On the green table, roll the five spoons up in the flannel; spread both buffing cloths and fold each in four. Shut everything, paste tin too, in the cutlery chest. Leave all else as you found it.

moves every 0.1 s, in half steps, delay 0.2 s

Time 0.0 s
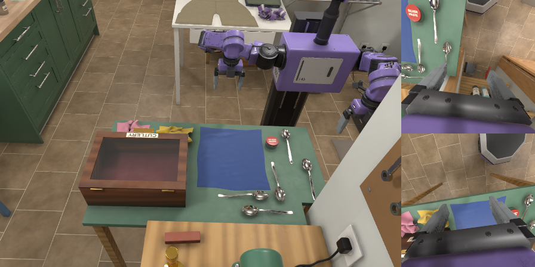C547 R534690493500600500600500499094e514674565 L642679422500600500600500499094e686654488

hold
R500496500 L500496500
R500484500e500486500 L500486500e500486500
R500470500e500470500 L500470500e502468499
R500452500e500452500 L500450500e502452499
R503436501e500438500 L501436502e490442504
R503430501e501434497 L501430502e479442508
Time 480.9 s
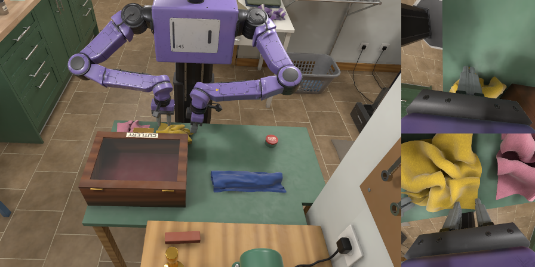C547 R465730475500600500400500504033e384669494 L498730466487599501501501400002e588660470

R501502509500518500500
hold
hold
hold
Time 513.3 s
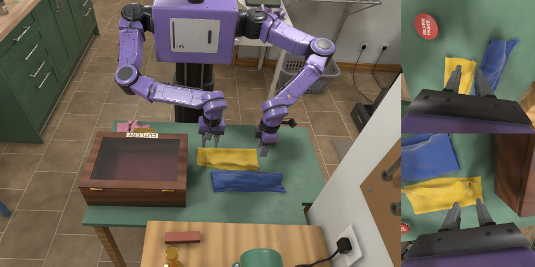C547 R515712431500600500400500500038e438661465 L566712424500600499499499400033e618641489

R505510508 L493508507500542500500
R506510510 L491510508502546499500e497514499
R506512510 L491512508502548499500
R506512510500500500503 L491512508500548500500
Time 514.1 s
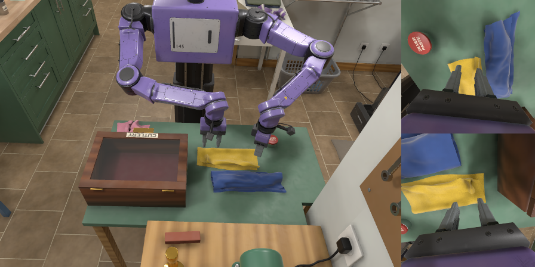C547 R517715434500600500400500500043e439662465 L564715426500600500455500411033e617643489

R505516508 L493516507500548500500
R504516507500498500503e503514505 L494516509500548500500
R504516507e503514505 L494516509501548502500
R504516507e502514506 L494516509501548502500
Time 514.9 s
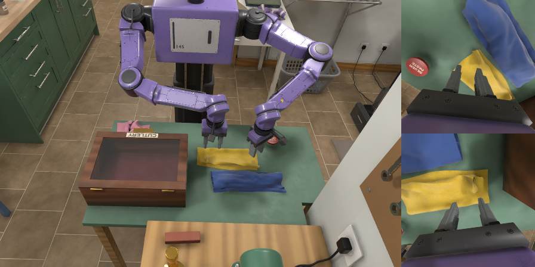C547 R519720436499600500400499499046e441665467 L562720428500600500416500446033e617646489

R506518506 L491518508500548500500e498514501
R506520506 L491520508500548500500e499514503
R506522506 L493522507500548500500e496520500
R505524504 L494526506500548500500e494516499
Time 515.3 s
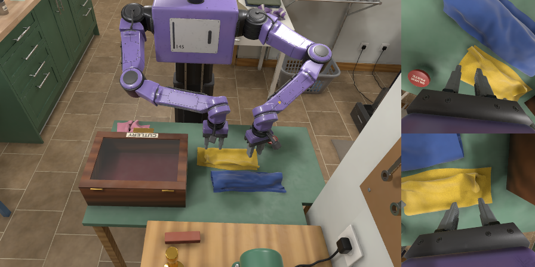C547 R520723437499600500400499499046e442667467 L560723430500600501405500470033e616648489

R502526503 L495528503500540500500
R501528502 L498532501498530501500
R500526500 L500530500498518501500
R500524500 L501528502
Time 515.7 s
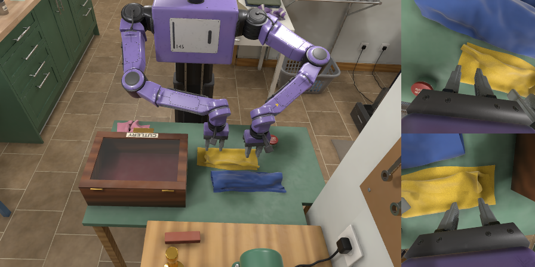C547 R520727438499600500400499499046e443668468 L559727430500600501400500494033e615650488

R500516500 L500518500
hold
hold
hold
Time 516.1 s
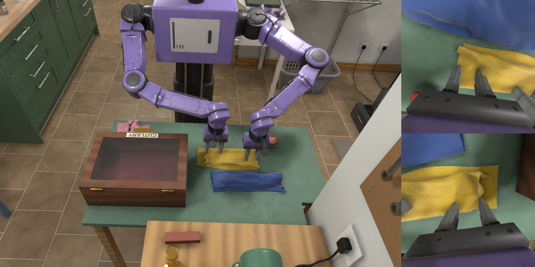C547 R520731438499600500400499499046e443669469 L560731430500600500400500500033e615651488

R500500493
R500502486499500498500
R501502476e507504503
R500502469501502497500
R500502462
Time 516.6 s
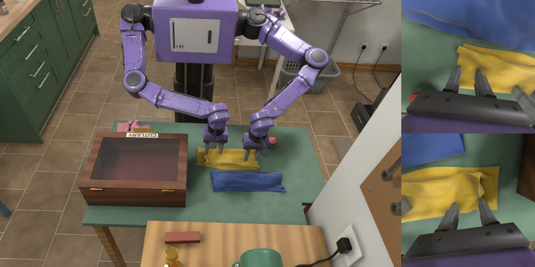C547 R520731436500600500400500499046e443669469 L560732430500600500400500500033e615651488

R499500458
R500500455
R501500457
R498500456
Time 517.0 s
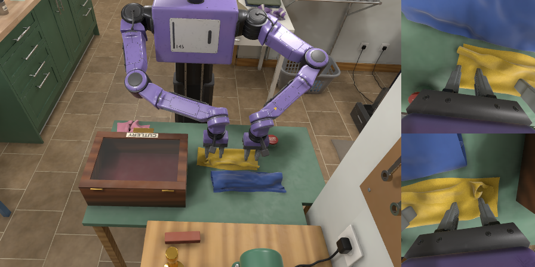C547 R520731431501600501400501500046e446668469 L559732430500600500400500500033e615651488

R500498455e525492503
R499496453
R500494455
R499488465
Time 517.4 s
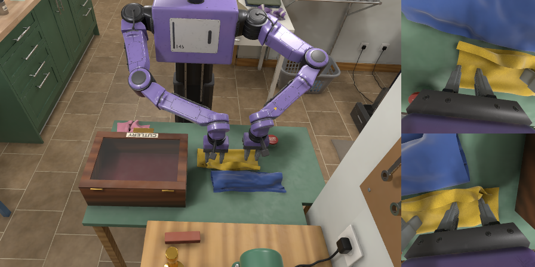C547 R520731424501600501400501500046e451666468 L560732430500600500400500500033e615651488

R500480478
R498470489
R497460495
R496456498
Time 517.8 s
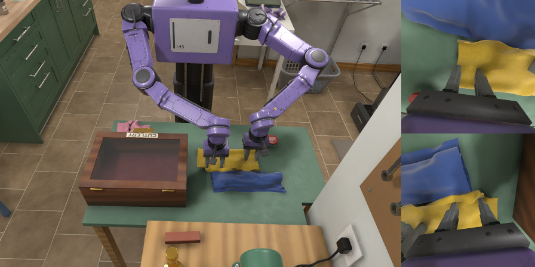C547 R520729418501600501400501500046e453664468 L560732430500600500400500500033e615651488

R496454500e487488491
R495456503e486492492
R493458507
R490462514
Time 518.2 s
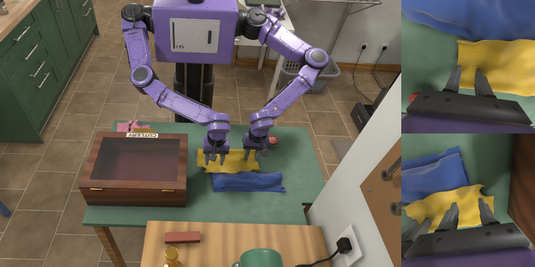C547 R520722418501600500400501500046e451662466 L559732430500600500400500500033e615651488

R487464517
R486468523
R485472524
R488478522
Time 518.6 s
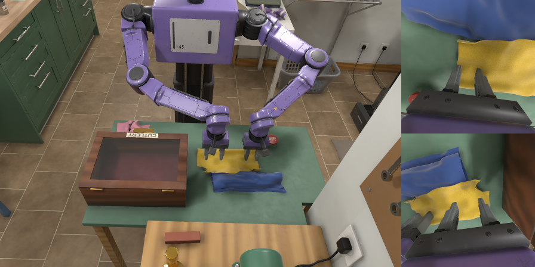C547 R518716420501600500400501500046e446660465 L560732430500600500400500500033e615651488

R489484516
R493490512
hold
hold
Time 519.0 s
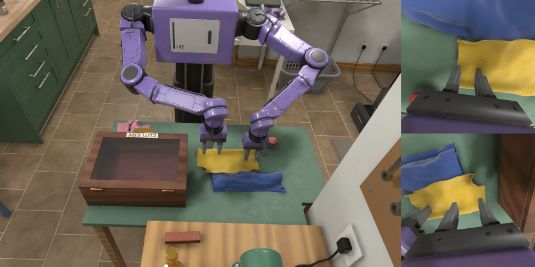C547 R516713423501600500400501500046e442660464 L559732430500600500400500500033e615651488

hold
hold
R499508503
R501514509e499514506
R501528516e498522508
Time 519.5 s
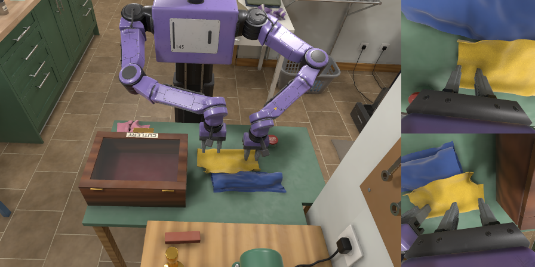C547 R516712424501600500400501500046e442660464 L560732430500600500400500500033e615651488

R501536521498500501500e496524509
R502544522e498526511
R502548522
R501550521
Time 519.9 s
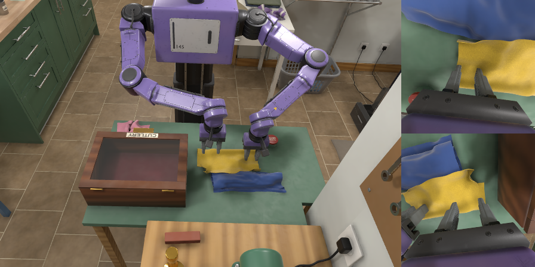C547 R516717427500600500400500500046e442663466 L559732430500600500400500500033e615651488

R499552517
R499550513
R499546510
R500538507e504520510
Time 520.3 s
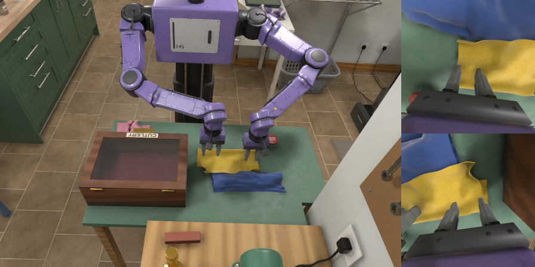C547 R516725430500600500400500500046e441667467 L559732430500600500400500500033e615651488

R500528504
hold
hold
R500502500500498500500
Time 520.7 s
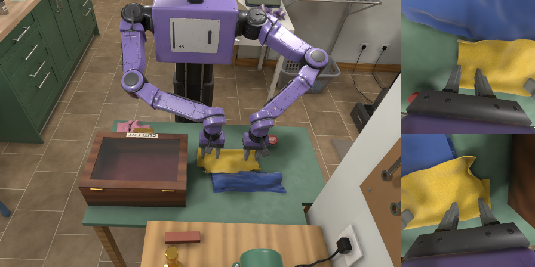C547 R516731430500600500400500500046e442669469 L560732430500600500400500500033e615651488

hold
hold
hold
R500500500
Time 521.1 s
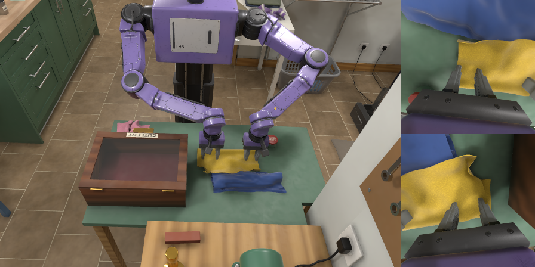C547 R516731430500600500400500499046e442669469 L560732430500600500400500500033e615651488

R500502500
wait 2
R499502503
R498502508
R497504514
R496504517
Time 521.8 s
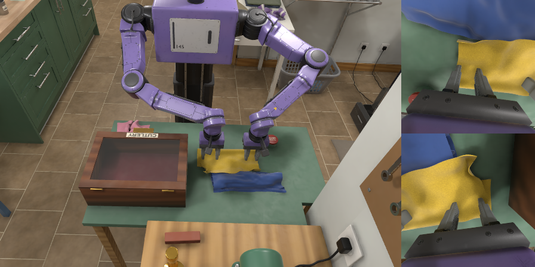C547 R516731431500600500400500499046e442669469 L560732430500600500400500500033e615651488

R496504517
R497504518
R497502518
R497502518
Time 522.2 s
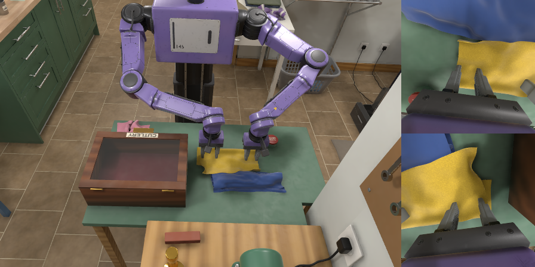C547 R516732433500600499400500499046e440670469 L559732430500600500400500500033e615651488

R496502519
R496502519
R496502517
hold
